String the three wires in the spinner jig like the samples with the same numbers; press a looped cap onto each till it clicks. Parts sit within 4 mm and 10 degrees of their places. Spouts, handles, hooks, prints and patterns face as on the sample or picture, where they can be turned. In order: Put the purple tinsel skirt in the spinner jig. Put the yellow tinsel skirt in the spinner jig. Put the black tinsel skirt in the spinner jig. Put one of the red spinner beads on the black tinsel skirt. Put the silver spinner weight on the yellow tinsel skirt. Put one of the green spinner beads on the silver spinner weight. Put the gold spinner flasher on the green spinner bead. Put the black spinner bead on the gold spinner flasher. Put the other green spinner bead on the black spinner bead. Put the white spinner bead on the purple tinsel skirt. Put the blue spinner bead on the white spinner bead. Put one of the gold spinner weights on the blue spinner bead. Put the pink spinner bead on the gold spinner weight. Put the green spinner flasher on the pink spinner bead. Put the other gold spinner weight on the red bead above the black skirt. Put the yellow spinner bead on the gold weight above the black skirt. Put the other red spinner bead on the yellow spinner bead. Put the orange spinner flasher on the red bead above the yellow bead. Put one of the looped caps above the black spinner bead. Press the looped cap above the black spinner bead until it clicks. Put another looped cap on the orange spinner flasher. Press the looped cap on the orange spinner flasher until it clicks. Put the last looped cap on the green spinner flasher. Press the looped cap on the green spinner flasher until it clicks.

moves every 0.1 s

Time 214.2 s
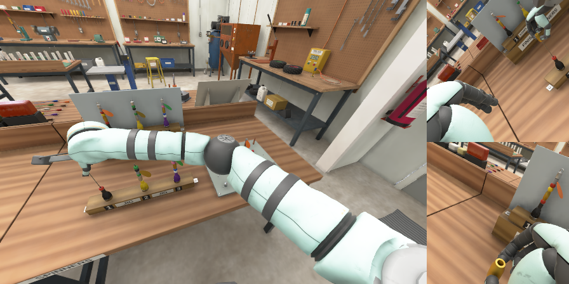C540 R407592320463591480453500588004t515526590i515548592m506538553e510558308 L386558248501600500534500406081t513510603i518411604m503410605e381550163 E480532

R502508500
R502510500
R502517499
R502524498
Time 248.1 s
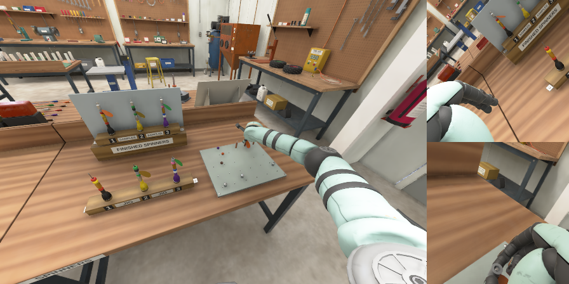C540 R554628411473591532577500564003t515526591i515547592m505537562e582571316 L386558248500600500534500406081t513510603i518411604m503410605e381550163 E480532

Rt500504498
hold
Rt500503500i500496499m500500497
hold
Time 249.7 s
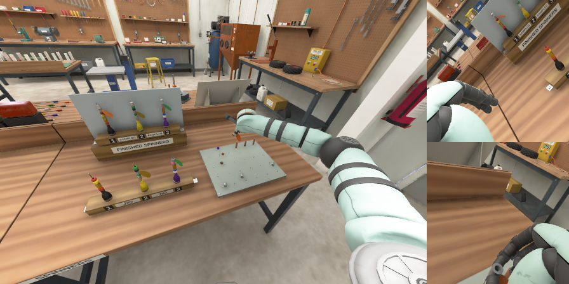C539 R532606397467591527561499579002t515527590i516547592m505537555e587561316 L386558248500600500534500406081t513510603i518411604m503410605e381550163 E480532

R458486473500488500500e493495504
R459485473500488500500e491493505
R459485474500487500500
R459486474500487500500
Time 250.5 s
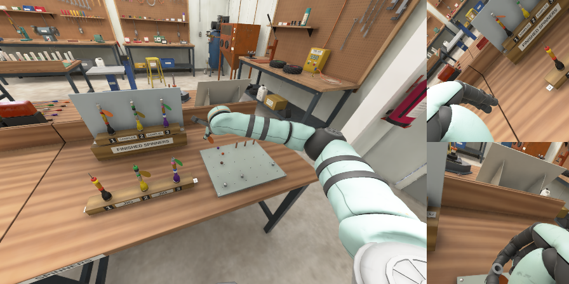C540 R495594374461591514528497596002t515527590i516547592m505537555e576558320 L386558248500600500534500406081t513510603i518411604m503410605e381550163 E480532

R459485474500488501500
R459486474501488501500e476495505
R459488474501488500500
R459491473500488500500
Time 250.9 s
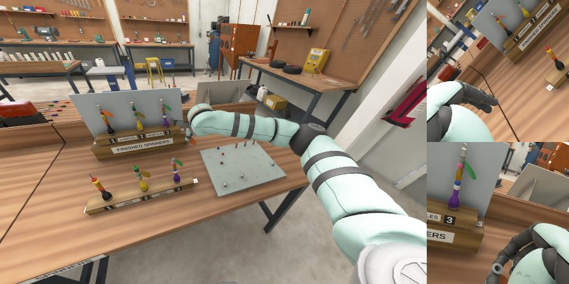C539 R476589362459591508510496599002t515527590i516547592m505537555e565556323 L386558248500600500534500406081t513510603i518411604m503410605e381550163 E480532

R459494473500488500500
R458496474500488500500
R458498474500488500500
R459499473500488500500
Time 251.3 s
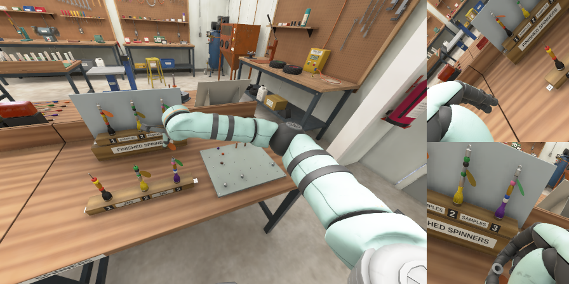C539 R457588350459591500492496600002t515527590i516547592m505537555e551557323 L386558248500600500534500406081t513510603i518411604m503410605e381550163 E480532

R459499473501488500500
R458500473501488501500
R458499473500488501500e466500493
R459499473500488500500e465498491
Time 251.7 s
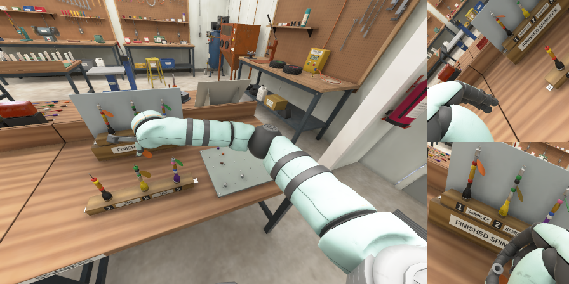C539 R437588338460591493474496596002t515527590i516547592m505537555e536557321 L386558248500600500534500406081t513510603i518411604m503410605e381550163 E480532

R459499473501488500500e464500488
R458499473501488501500e464501486
R459499474500488501500
R463500477500489501500
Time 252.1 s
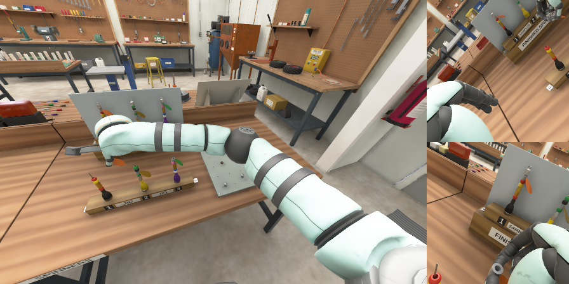C540 R418588326463592486456496590002t515527590i516547592m505537555e520557315 L386558248500600500534500406081t513510603i518411604m503410605e381550163 E480532

R469502480501491501500
R479504485501493500500
R488505491500495500500
R495504496
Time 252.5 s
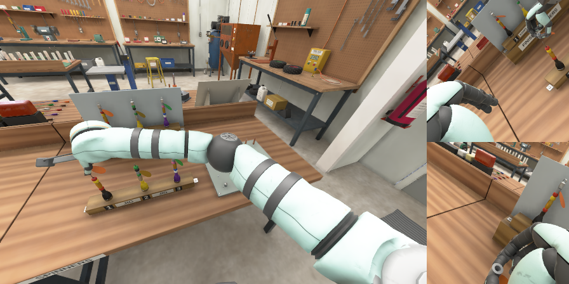C540 R408590320465592483447496585002t515527590i516547592m505537555e511558309 L386558248501600500534500406081t513510603i518411604m503410605e381550163 E480532

R500501499
R501499499500500501500
hold
hold
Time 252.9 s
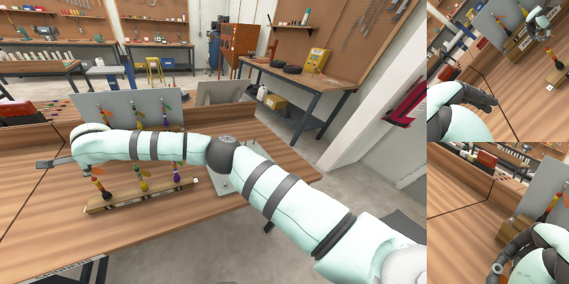C540 R407592319464592482446495584002t515527590i516547592m505537555e511558309 L386558248501600500534500406081t513510603i518411604m503410605e381550163 E480532

hold
hold
R503498500
hold
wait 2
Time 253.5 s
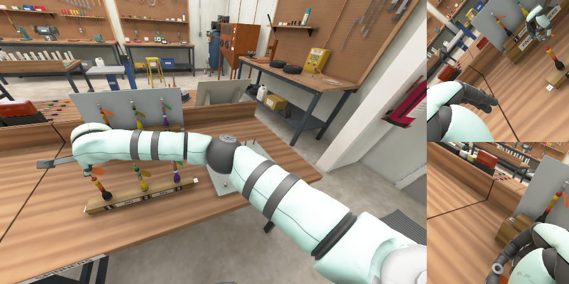C540 R407592320464592482446495584002t515527590i516547592m505537555e511558309 L386558248501600500534500406081t513510603i518411604m503410605e381550163 E480532

R502501499500498500500
R502504500501497500500
R501505500501497500500
R501505500500497500500
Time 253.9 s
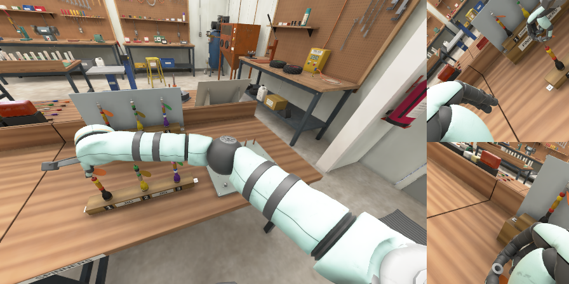C540 R407593320465592482443495582002t515527590i516547592m505537555e511560309 L386558248501600500534500406081t513510603i518411604m503410605e381550163 E480532

R502506500
R502506499499500501500
R501508499498500504500
R501511499497500506500
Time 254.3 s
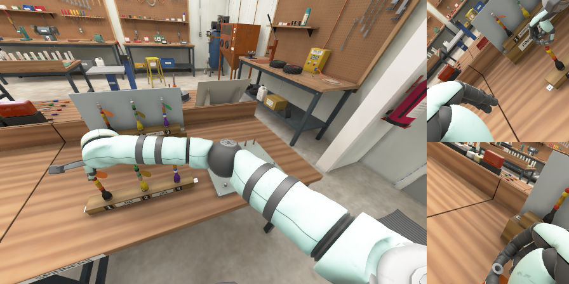C540 R407597320463591480442495581002t515527590i516547592m505537555e512563309 L386558248501600500534500406081t513510603i518411604m503410605e381550163 E480532

R502511499497500505500
R502508499498500504500
hold
hold
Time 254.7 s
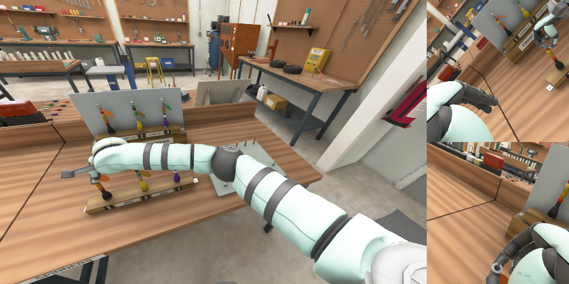C540 R407601319458588477442494581002t515527590i516547592m505537555e514567309 L386558248500600500534500406081t513510603i518411604m503410605e381550163 E480532

hold
Rt500502500m500501499
Rt500501500i500499499m500500499
Rt500499500i500501500m500499500
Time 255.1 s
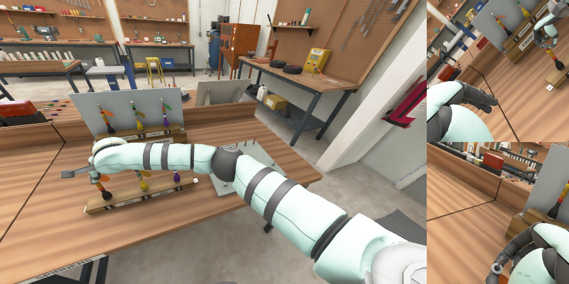C540 R407601319458588477442494581003t515527591i516547592m505537554e514567310 L386558248501600500534500406081t513510603i518411604m503410605e381550163 E480532

Ri500502500m500499501
Rt500498500i500502500
Rt500497500i500502500
Rt499494501i499507500m500500501
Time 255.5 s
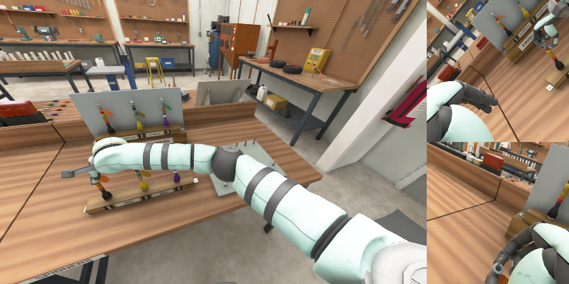C540 R407601320458588477442494581005t515525591i516549592m505536555e514567310 L386558248501600500534500406081t513510603i518411604m503410605e381550163 E480532

Rt500494500i499509500m500500504
Rt500498500m500500505
Rm500500505
Ri499501500
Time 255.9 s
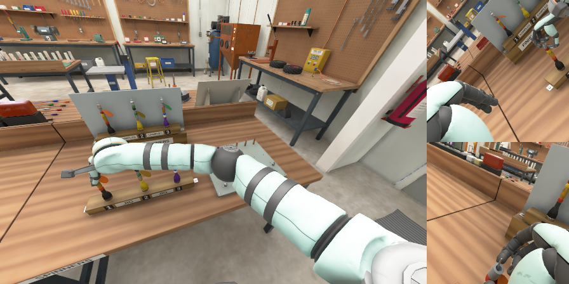C540 R407601319458588477442494581014t514521591i515558592m505536560e514567310 L386558248501600500534500406081t513510603i518411604m503410605e381550163 E480532

Rm500501502
hold
hold
R505494502
R509488505
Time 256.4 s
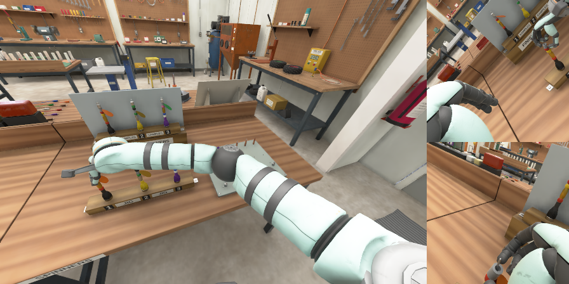C540 R408600320458588477442494581014t514521591i514558592m505537562e515567310 L386558248501600500534500406081t513510603i518411604m503410605e381550163 E480532

R515480509
R522476511e519487513
R534478511499501500500
R545482510499503500500
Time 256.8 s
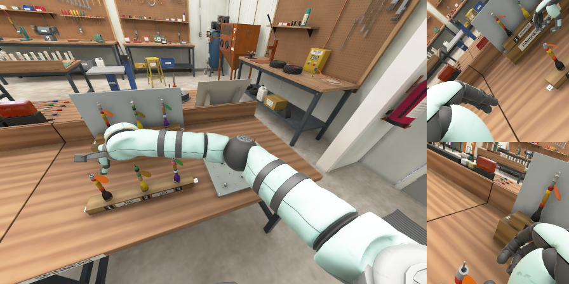C539 R417592325458588477443494582014t514521591i514558592m505537562e524563316 L386558248501600500534500406081t513510603i518411604m503410605e381550163 E480532

R551489508499505499500
R553496506499505498500
R553498505499505498500
R553499504499505499500
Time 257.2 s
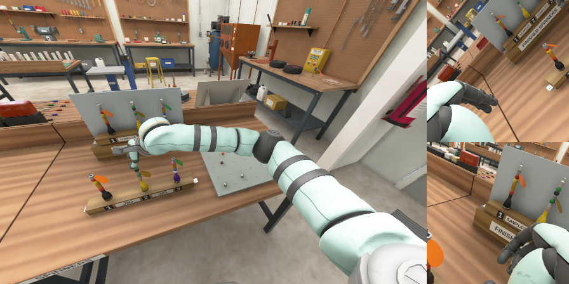C540 R439589328457588480450495586014t514521591i514558592m505537562e545562322 L386558248501600500534500406081t513510603i518411604m503410605e381550163 E480532

R553499504500505499500
R553500505500505498500e547494500
R553504505499506498500e547494497
R552509505499506498500
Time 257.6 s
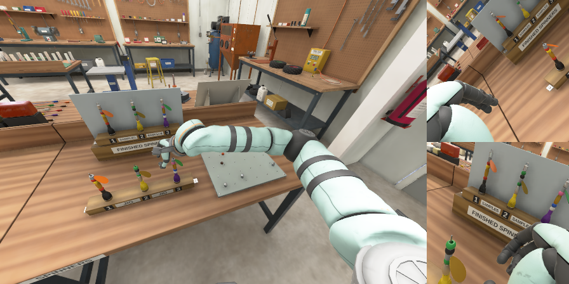C539 R462590331456588483457496590014t514521591i514558592m505537562e566561322 L386558248501600500534500406081t513510603i518411604m503410605e381550163 E480532

R550515506499505498500
R549520507499505498500
R546526507499506499500
R543529507499506499500
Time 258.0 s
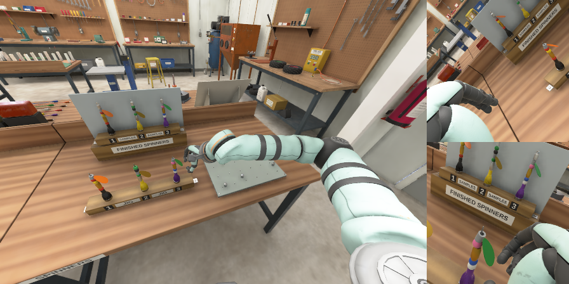C539 R483599334457589486465498594014t514521591i514558592m505537562e586564316 L386558248501600500534500406081t513510603i518411604m503410605e381550163 E480532

R542530507500505498500
R542530507500505498500
R542530507499505499500
R541530507499506499500
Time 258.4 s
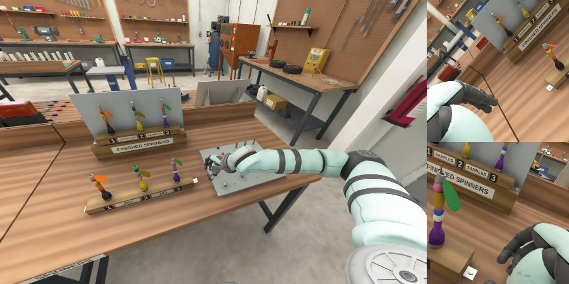C539 R502613337457590489472499596014t514521591i514558592m505537562e600566307 L386558248501600500534500406081t513510603i518411604m503410605e381550163 E480532

R541530507500506499500
R541528507500505499500
R536523505500504499500
R529518504500504499500e513496488
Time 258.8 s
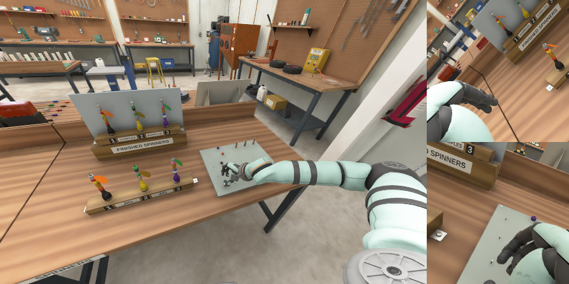C539 R519626341458590492480500598014t514521591i514558592m505537562e610567299 L386558248500600500534500406081t513510603i518411604m503410605e380550163 E480532

R521512503500503499500e507496493
R513507502500502499500
R506503501
hold
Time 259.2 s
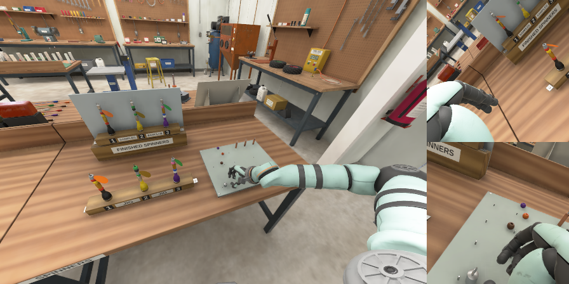C539 R525630342458591493483500599014t514521591i514558592m505537562e613566296 L386558248500600500534500406081t513510603i518411604m503410605e380550163 E480532

hold
hold
R501498499
R501497499
R500494499
